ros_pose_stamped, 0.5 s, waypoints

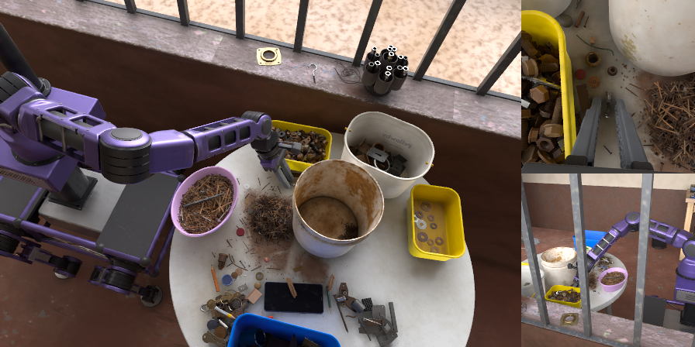R 658 156 17, 45 -5 -89, -12 -99 0, 19. Camera 702 -394 1042, -11 47 -88, 96 28 3
pose: {position: {x: 0.6583, y: 0.1564, z: 0.0166}, orientation: {x: 0.971, y: -0.056, z: 0.231, w: 0.013}}
gripper: {position: 0.0189}

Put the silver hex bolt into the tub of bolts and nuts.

pose: {position: {x: 0.6599, y: 0.1562, z: 0.0141}, orientation: {x: 0.971, y: -0.056, z: 0.232, w: 0.013}}
